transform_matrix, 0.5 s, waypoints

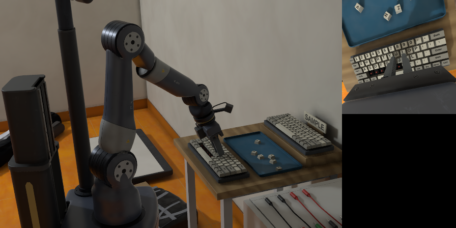R 383 229 48, 32 11 -94, 32 -95 0, 19. Camera 300 -1347 816, -4 93 -37, 100 2 -6
matrix: 0.892 0.318 0.322 0.383 0.299 -0.948 0.108 0.229 0.340 0.000 -0.941 0.048; gripper: 0.019

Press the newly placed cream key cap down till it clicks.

matrix: 0.891 0.319 0.322 0.384 0.299 -0.948 0.109 0.229 0.340 0.000 -0.940 0.055; gripper: 0.007
